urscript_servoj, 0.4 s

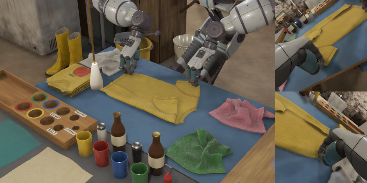R joints 120 18 -91 111 46 -85 85, 679 161 819, 1 0 -100, 98 19 1, 0, tips 22 53 150, 29 69 153, 6 68 151. L joints 55 110 -41 141 47 -46 77, 510 438 819, 0 0 -100, -98 -19 0, 0, tips 21 -54 149, 29 -67 152, 6 -67 151. Torso joints 291. Base. Camera 1669 1528 1805, -50 -67 -55, -79 62 -3
servoj([2.0902, 0.3116, -1.5924, 1.9439, 0.8083, -1.4844, 1.4752]) # right
rq_move(255) # right
set_thumb([0.022, 0.053, 0.150]) # right
set_index([0.029, 0.069, 0.153]) # right
set_middle([0.006, 0.068, 0.151]) # right
servoj([0.9668, 1.9244, -0.7083, 2.4582, 0.8155, -0.8071, 1.3394]) # left
rq_move(255) # left
set_thumb([0.021, -0.054, 0.149]) # left
set_index([0.029, -0.067, 0.152]) # left
set_middle([0.006, -0.067, 0.151]) # left
set_torso([0.291])
set_base([0.000, 0.000, 0.0000])

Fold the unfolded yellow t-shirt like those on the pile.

servoj([2.0864, 0.3085, -1.5949, 1.9337, 0.8066, -1.4803, 1.4712]) # right
set_thumb([0.024, 0.070, 0.143]) # right
set_index([0.029, 0.056, 0.148]) # right
set_middle([0.006, 0.065, 0.151]) # right
servoj([0.9613, 1.9152, -0.7044, 2.4517, 0.8156, -0.8112, 1.3346]) # left
set_thumb([0.024, -0.070, 0.143]) # left
set_index([0.029, -0.055, 0.148]) # left
set_middle([0.006, -0.063, 0.150]) # left
set_base([0.000, 0.000, -0.0001])
